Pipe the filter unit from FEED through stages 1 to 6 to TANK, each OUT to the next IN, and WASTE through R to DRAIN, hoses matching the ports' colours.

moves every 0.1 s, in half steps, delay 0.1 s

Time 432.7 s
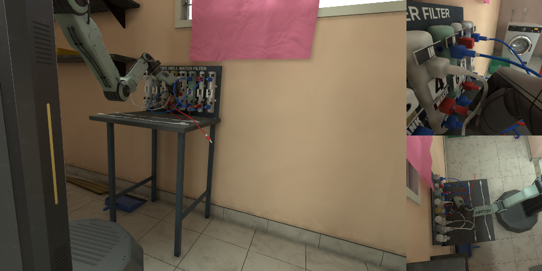C511 R456507605522584550591500460000t519542648i522568651m508552589r486548579e399505513

R500498504t501504500i500499500
R500498507t501507498i501491497
R499498510t503519494i504478492m500500497r500501497
R499496514t505530488i506467485m500500496r500500496
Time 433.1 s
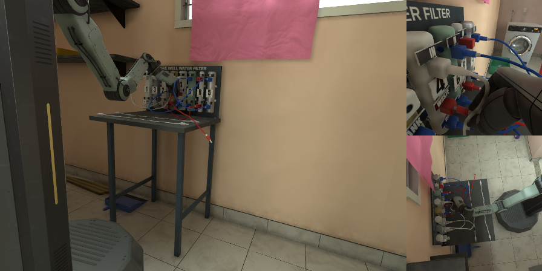C511 R456507605522584550591500459000t518544648i522567651m508552589r486548579e399505514

R499496519t506532486i507465483
R498496524i507464483m500500496r500500497
R497496527m500500496r500500497
R498494529t506530487m500500496r500501497
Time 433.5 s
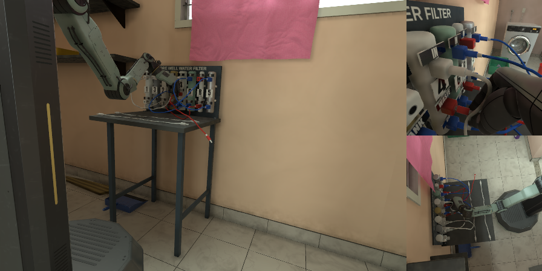C511 R456506606523584549591500458000t517548647i521568651m508552584r486548574e399503515

R498496529m500500496r500501497
R497500523
Rt506529487i508461482m500500496r500501497
hold
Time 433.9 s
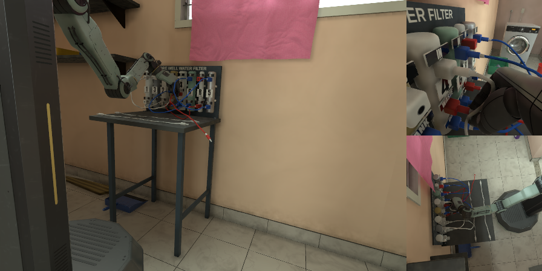C511 R456506607523584549591500458000t517549647i521569652m508553579r486549571e399502516

R499498519
R502498511m500501498r500501498
R504498502
R502498496
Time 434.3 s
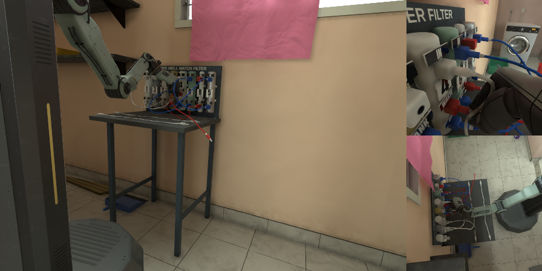C511 R456506607523584549591500458000t517548648i521569652m508553576r486551568e399503515

R503498494
R501498495
R500498496
hold
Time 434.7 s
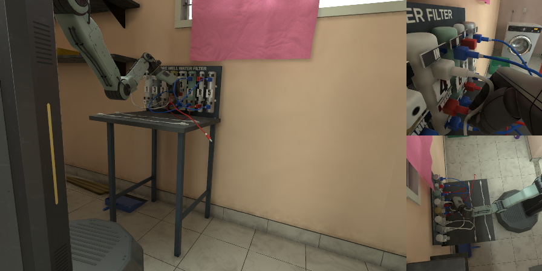C511 R456506607522584550591500459000t518547648i521568652m508554576r486551568e399504515

hold
Rt505527488i507466484m500500501r500500501
R499498494t503512495i503483493m500499505r500499505
Rt501494500i500503498m500499512r500500508
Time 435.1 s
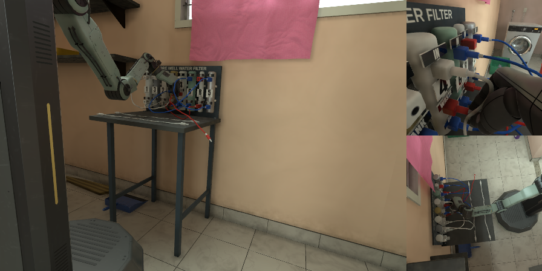C511 R456506606522584550591500459000t519547648i522567651m508553576r486551568e399504514

R498496492t501488501i499511499m500500508r500500508
R496488489t500488501i499512499m500500504r500499506
R493480483t500490501m500500503r500498504
R492478466t500494500i499503500m500499504r500498503
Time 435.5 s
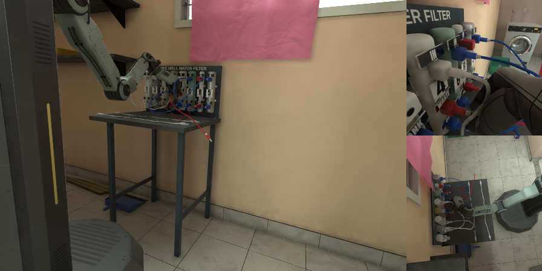C511 R456505604522584550591500460011t519535649i521577650m508553586r486550578e399505514

R490480446m500500503
R489486425i500499500
R489494416t501500500i500499500
R486498411501500497500t501501500
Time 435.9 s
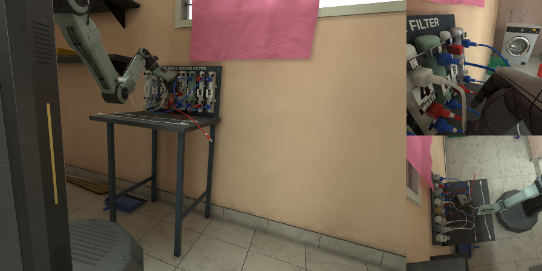C511 R453501591522583550592500460015t519531649i521579650m508552589r486548580e397512506

R481500412501498497500t501502500
R474500411501498497500t500503500
R469500414500498496500
R460502419500494496500
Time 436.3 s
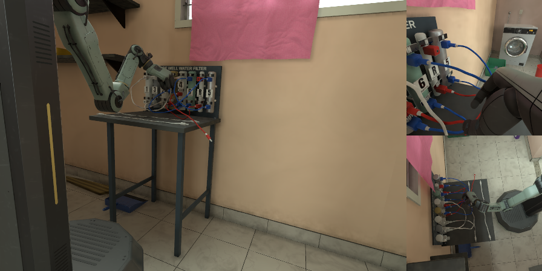C511 R449500572523582552592498461013t520533649i521578650m508552589r486548580e394521493

R460504422500488496500
R485514426488478495500
R516524431474468499500
R550530443466464501500
